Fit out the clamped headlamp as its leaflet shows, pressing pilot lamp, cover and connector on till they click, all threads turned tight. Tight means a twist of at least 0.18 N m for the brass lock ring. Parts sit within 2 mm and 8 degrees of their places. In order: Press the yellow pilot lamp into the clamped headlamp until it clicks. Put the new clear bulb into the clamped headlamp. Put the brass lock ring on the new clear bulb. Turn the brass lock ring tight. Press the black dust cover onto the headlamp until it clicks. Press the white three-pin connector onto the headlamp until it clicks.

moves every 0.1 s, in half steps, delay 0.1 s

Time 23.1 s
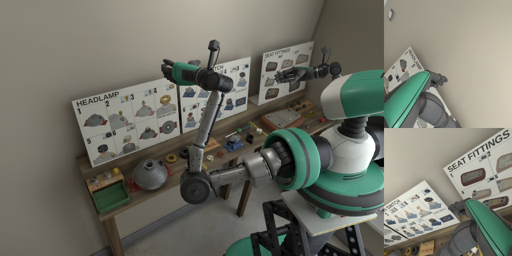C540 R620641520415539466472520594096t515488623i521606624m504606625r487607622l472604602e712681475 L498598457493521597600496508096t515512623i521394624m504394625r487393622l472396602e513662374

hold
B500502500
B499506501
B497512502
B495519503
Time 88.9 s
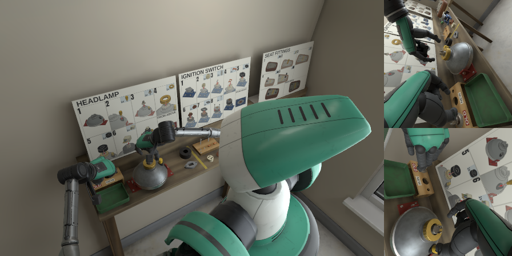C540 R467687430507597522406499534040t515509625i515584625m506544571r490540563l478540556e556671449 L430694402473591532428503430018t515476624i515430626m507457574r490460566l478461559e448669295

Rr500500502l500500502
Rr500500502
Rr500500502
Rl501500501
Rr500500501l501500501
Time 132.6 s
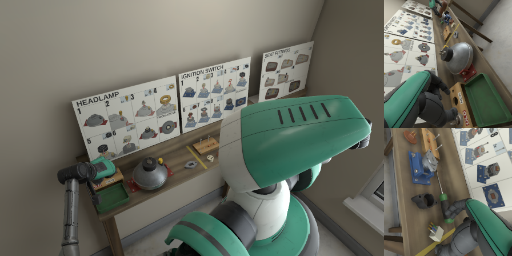C540 R606710514509594533404499528065t515507624i524587626m507587626r490540566l479539559e654638420 L430694402473591532428503430018t515476624i515430626m507457574r490460566l478461559e448669295

hold
hold
hold
R503510510t500505500i500495500m500494500
R506520520t500511500i500490500m500489500
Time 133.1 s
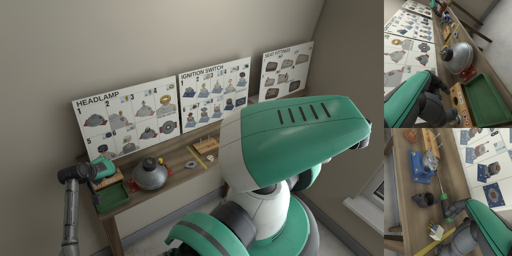C540 R606711514509594533404499528064t515507624i524586626m507586626r490540566l479539559e654638420 L430694402473591532428503430018t515476624i515430626m507457574r490460566l478461559e448669295

R506526522t500511500i500489500m500489500
R505526516500502500500t500504500i500495500m500494500
R503526508t500503500i500496500m500497500
R502524502m500497499
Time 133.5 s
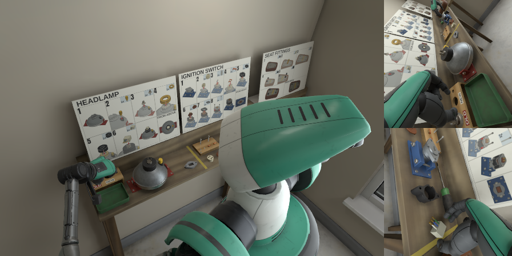C540 R607716518509594533404499529045t515516625i524577626m507575626r490540566l479539559e652640424 L430694402473591532428503430018t515476624i515430626m507457574r490460566l478461559e448669295

R500518500t500511498i499493499m500494498r500500498l500500498
R500512500t500501500i500499500m500500499r500499500l500499500
R500508500m500502500
Rt500496501r500500501l500500501
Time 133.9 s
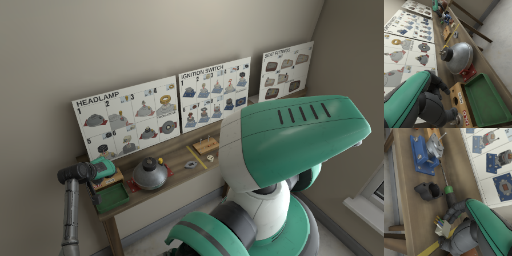C540 R607719518509594533404499529038t515520624i524574626m507573625r490540566l479539559e652641425 L430694402473591532428503430018t515476624i515430626m507457574r490460566l478461559e448669295

Ri500501500
hold
R500500500
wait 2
R500502500500498500500t500506500i500494500m500496501
R500504500
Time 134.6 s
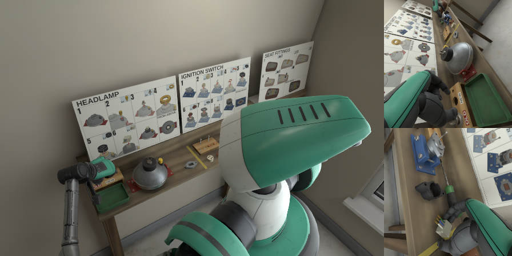C540 R607720518509594533404499529039t515520625i524574626m507574625r490540566l478539560e652641425 L430694402473591532428503430018t515476624i515430626m507457574r490460566l478461559e448669295

Rt500506500i500494500m500495500
Rt500505500i500494500m500494500
Rt500505500i500494500m500494500
Rt500505500i500494500m500495500
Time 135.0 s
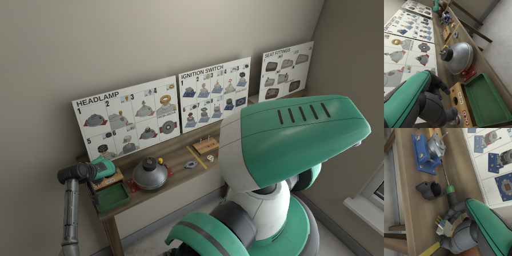C540 R607720518509594533404499528027t515525625i524567626m507567626r490540566l478539560e652642425 L430694402473591532428503430018t515476624i515430626m507457574r490460566l478461559e448669295

Rt500506499i499496499m500497499
R500498500t501518495i499491497m499493497r500500498l501500498
R500478500t503529489i498486495m499488494r500500497
R496450498t503529489m499487494l501500497
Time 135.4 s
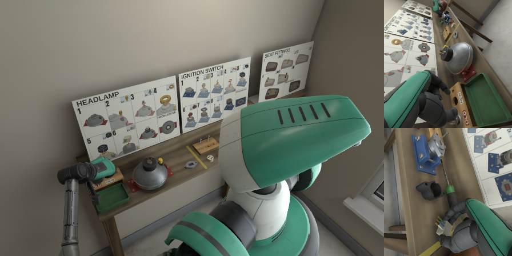C540 R607719518509594533404499528024t515527625i524566626m506566625r490540564l479539558e652641425 L430694402473591532428503430018t515476624i515430626m507457574r490460566l478461559e448669295

R479424486500498500500t502522493i498489497m500490496r500500497
R458412471500496500500r500500497l501500497
R432414457500492500500
R417422449500490500500t503525492i498487496m499489496r500500497l500500498
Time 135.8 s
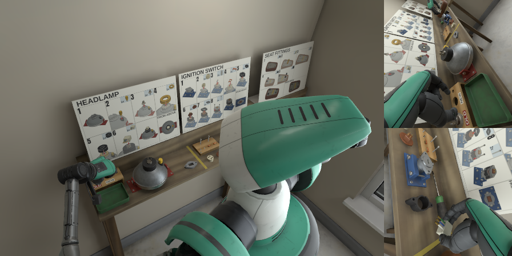C540 R599703513508594534403499525024t515527624i523566626m507566625r490540561l479539555e654636420 L430694402473591532428503430018t515476624i515430626m507457574r490460566l478461559e448669295

R405436440500488500500t503528490i498485495m499487495l500500498
R398450436498486500500t503530488i498484494m499486494r500501497l500500498
R394468432498482500500l500501498e495494510
R390480431498480500500r500501498
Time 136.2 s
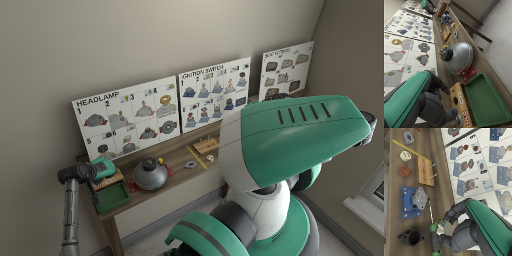C540 R579692500505594534401500516023t515528624i523566625m506566625r490541558l479540553e654631420 L430694402473591532428503430018t515476624i515430626m507457574r490460566l478461559e448669295

R390486431500478500500t503523492i499488496m500490496r500501498l500501499
R390490429500478500500t502521493i499489497l500501499
R390488429500478502500r500501499
R390488429500478502500r499502499l500501499
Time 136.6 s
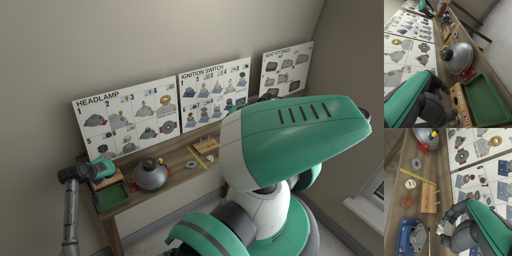C540 R557690486500594535400500501024t515528624i524566625m507566625r490541556l478541551e650631426 L430694402473591532428503430018t515476624i515430626m507457574r490460566l478461559e448669295

R390488431500478500500
R390490431500480500500
R388488431498480502500
R390488429498478502500
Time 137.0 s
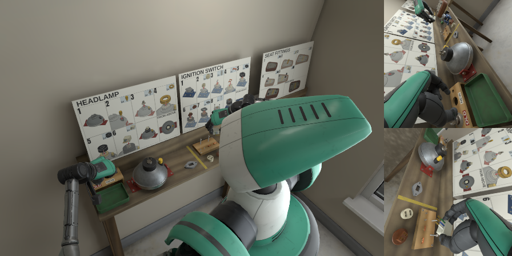C540 R534687472495594534401500487024t515528624i524566625m507566625r490543556l478542551e641636440 L430694402473591532428503430018t515476624i515430626m507457574r490460566l478461559e448669295

R390488429500478500500
R390488429502478500500
R390488431500480502500
R390486431500480502500e388538555
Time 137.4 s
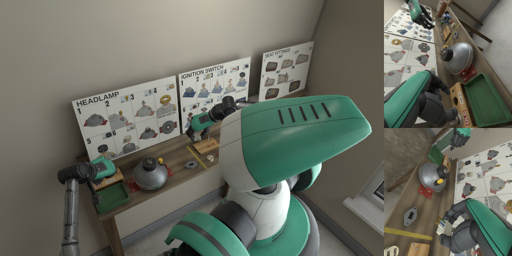C540 R511685458490594533404500472024t515528624i524566625m507566625r489543556l478542551e622645454 L430694402473591532428503430018t515476624i515430626m507457574r490460566l478461559e448669295

R390488431500478500500e377530546
R390488431502478500500t503523493i498487497m499489496e375522536
R390488429500478502500t503526491i498486496m499488495e371522523
R392490429500478502500t504529490i498484495m499486495e372520511
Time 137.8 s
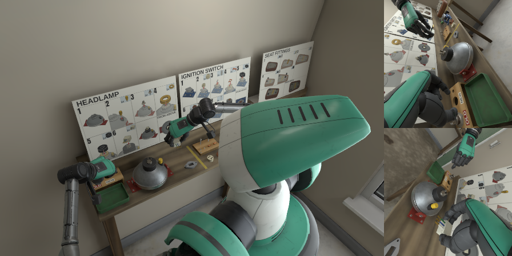C540 R489683444486594531409500458023t515528624i524566626m507566625r489543556l478542551e597651462 L430694402473591532428503430018t515476624i515430626m507457574r490460566l478461559e448670295

R398492434500480502500t504530488i498484494m499486494e382514500
R409496441500482502500e395508493
R430506456500486502500
R451516470500490502500
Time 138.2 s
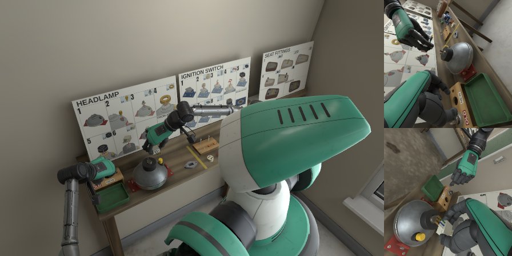C540 R470682432482594529415500447023t515528624i524566625m506566625r489543556l478542551e575653461 L429695402473591532428503430018t515476624i515430626m507457574r490460566l478461559e448670295

R477522488
R494526497t503523493i498488496m499489496
R502522500t502521493m500490496
R502514500
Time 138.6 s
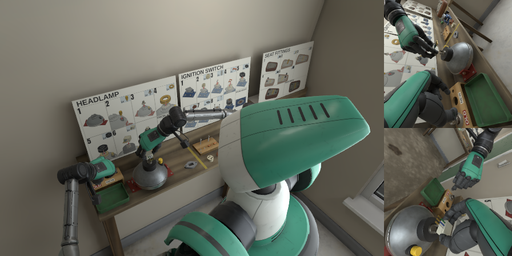C540 R467687430481594529416500445023t515528624i524566625m506566625r489543556l478542551e573655460 L430694402473591532428503430018t515476624i515430626m507457574r490460566l478461559e448670295

hold
hold
hold
R500502502498500500500
R500506502
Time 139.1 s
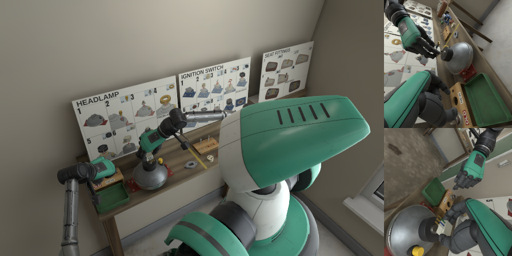C540 R467688430480594529416499445024t515527624i524566625m507566625r489543556l478542551e573656460 L429694402473591532428503430018t515476624i515430626m507457574r490460566l478461559e448670295

R500508502498500500500
R500506500
R500506500
R500506500
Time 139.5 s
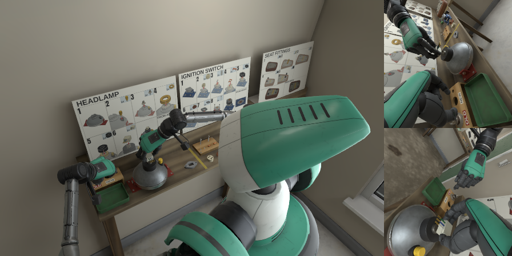C540 R467689431480594528416499445024t515527624i524566625m507566625r489543556l478542551e573656460 L430694402473591532428503430018t515476624i515430626m507457574r490460566l478461559e448670295

R500506500
R500506500
hold
hold
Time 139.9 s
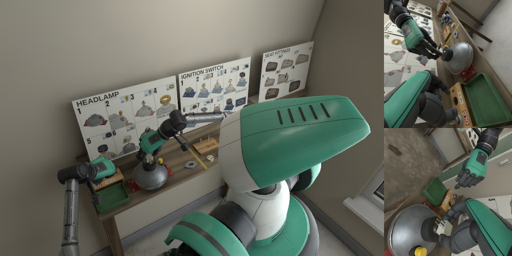C540 R467691431480594528416499445024t515527624i524566625m507566625r489543556l478542551e573657460 L430694402473591532428503430018t515476624i515430626m507457574r490460566l478461559e448670295

hold
R500506500
R500512500
R502514500
